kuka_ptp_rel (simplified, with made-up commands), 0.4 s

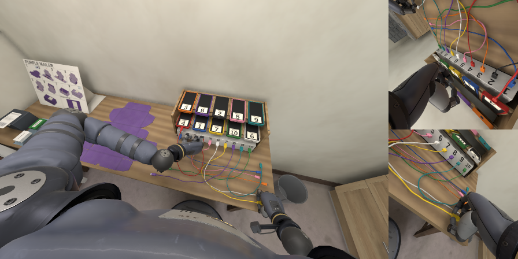R joints -46 48 -16 132 -17 -42 56, 253 -248 19, 7 1 -100, 99 10 7, 2, tips 17 34 106, 18 57 108, 6 45 65, -10 42 57, -22 41 52. L joints 60 48 -111 133 -22 -61 -9, 439 96 164, 96 12 -27, 0 91 42, 7, tips 17 -31 106, 18 -63 108, 6 -44 75, -10 -40 66, -21 -39 59. Torso joints 790. Base. Head 14 55. Camera 120 17 691, 56 14 -82, 24 -97 0

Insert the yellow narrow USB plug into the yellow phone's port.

R: PTP_REL {A1 6.35, A2 11.31, A3 -4.38, A4 3.44, A5 11.43, A6 2.81, A7 -5.63}
R: GRIP(0.3)
R: SET_thumb({thumb_x 2.8, thumb_y 17.3, thumb_z -11.1})
R: SET_index({index_x 4.0, index_y -14.1, index_z -11.1})
R: SET_middle({middle_x 0.0, middle_y -0.1, middle_z -0.8})
R: SET_ring({ring_x 0.3, ring_y 0.9, ring_z -1.3})
R: SET_little({little_x -0.4, little_y -0.3, little_z -0.7})
L: PTP_REL {A1 -0.02, A2 0.08, A3 -0.01, A4 0.05, A5 -0.07, A6 0.02, A7 0.02}
L: GRIP(6.4)
